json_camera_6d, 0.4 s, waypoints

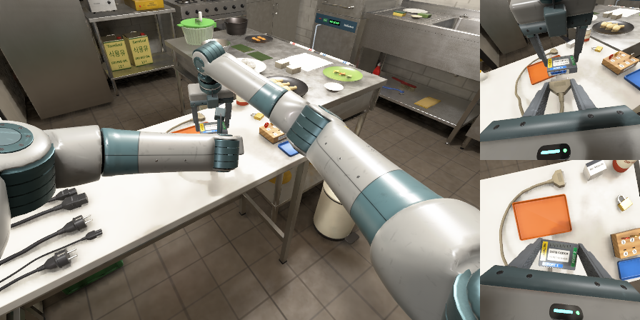R -95 -119 883, -6 56 83, 98 -14 17, 91. L -83 -50 796, -17 -13 98, 98 -13 16, 54. Camera 585, 0 -76 -65
{"right": {"position": [-0.095, -0.119, 0.883], "rotation": [-0.206, -0.816, 0.540, 0.977, -0.136, 0.167], "gripper": 0.091}, "left": {"position": [-0.083, -0.050, 0.796], "rotation": [-0.110, -0.982, -0.154, 0.978, -0.134, 0.157], "gripper": 0.054}}

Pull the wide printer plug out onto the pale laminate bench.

{"right": {"position": [-0.130, -0.131, 0.911], "rotation": [-0.271, -0.867, 0.418, 0.954, -0.182, 0.240], "gripper": 0.081}, "left": {"position": [-0.113, -0.033, 0.845], "rotation": [-0.109, -0.981, -0.160, 0.978, -0.135, 0.158], "gripper": 0.044}}
